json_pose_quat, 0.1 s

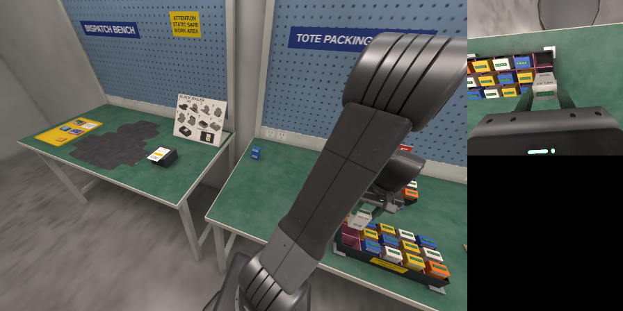R 404 -255 178, 0 0 -100, 2 100 0, 45. Base. Camera -90 31 727, 72 29 -63, 38 -93 0
{"arm": {"position": [0.404, -0.255, 0.178], "rotation": [0.001, -0.009, -1.000, 0.000], "gripper": 0.045}, "base": [0.000, 0.000, 0.000]}

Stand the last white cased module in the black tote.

{"arm": {"position": [0.404, -0.255, 0.176], "gripper": 0.034}}
